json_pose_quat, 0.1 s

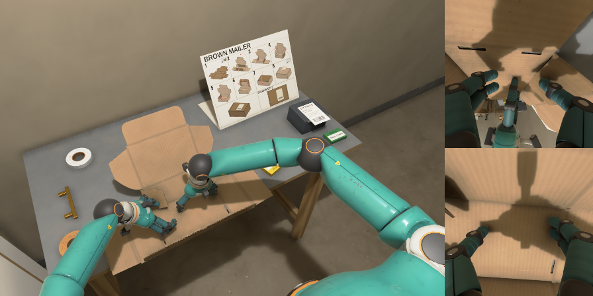R 610 44 19, 23 1 -97, 14 -99 2, 102, tips 0 -61 145, 12 57 147, -12 60 145. L 599 160 39, 18 -61 -77, 98 15 12, 66, tips 0 42 141, 12 -41 143, -12 -41 143. Base. Camera 45 276 930, 58 -34 -74, -50 -87 1
{"right": {"position": [0.610, 0.044, 0.019], "rotation": [0.003, 0.991, 0.070, 0.116], "gripper": 0.102, "thumb": [0.000, -0.061, 0.145], "index": [0.012, 0.057, 0.147], "middle": [-0.012, 0.060, 0.145]}, "left": {"position": [0.599, 0.160, 0.039], "rotation": [0.287, 0.630, 0.700, -0.175], "gripper": 0.066, "thumb": [0.000, 0.042, 0.141], "index": [0.012, -0.041, 0.143], "middle": [-0.012, -0.041, 0.143]}, "base": [0.000, 0.000, 0.000]}

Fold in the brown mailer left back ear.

{"right": {"position": [0.609, 0.040, 0.003], "rotation": [0.007, 0.991, 0.071, 0.113], "gripper": 0.098, "thumb": [0.000, -0.058, 0.145], "index": [0.012, 0.056, 0.147], "middle": [-0.012, 0.057, 0.147]}, "left": {"position": [0.602, 0.152, 0.038], "rotation": [0.287, 0.635, 0.695, -0.174], "gripper": 0.065, "thumb": [0.000, 0.041, 0.142]}}
